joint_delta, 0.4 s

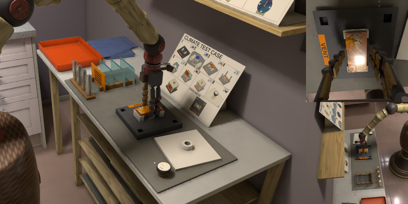R joints -16 47 17 74 0 41 -165, 702 194 80, 1 0 -100, 2 -100 0, 63. Torso joints 299. Camera 86 -856 836, 44 73 -52, 88 -48 7

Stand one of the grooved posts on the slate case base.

R499492498503500507501503
